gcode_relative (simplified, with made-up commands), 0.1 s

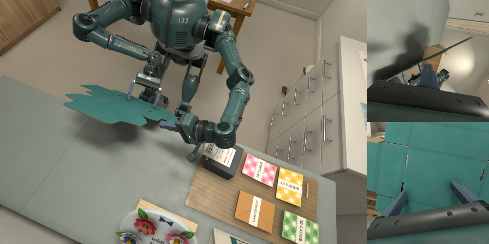R 461 18 15, 90 13 -41, 26 -92 29, 110. L 608 188 181, -1 -90 -43, -2 -43 90, 0. Base. Camera 873 302 741, -47 -9 -88, -37 93 10

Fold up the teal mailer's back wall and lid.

T1 G91 G1 X-0.7 Y0.2 Z0.5 A-0.2 B-2.4 C-0.4 S110.0
T2 G91 G1 X-0.4 Y-3.1 Z-0.1
